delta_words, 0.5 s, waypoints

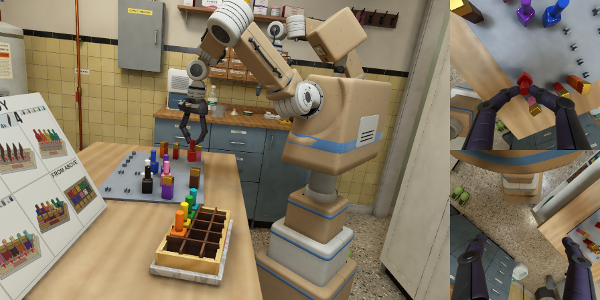R 190 83 1222, 0 100 0, -68 0 -73, 126, tips 0 -74 146, 0 74 147. L -85 256 979, 0 100 0, -89 0 45, 11, tips 0 14 145, 0 -14 146. Base. Camera 1223, 3 27 96, 99 -10 0

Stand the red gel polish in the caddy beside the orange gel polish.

R near 1 L right 4 up 41 near 111 cw 6 close 11t500486493i500523489
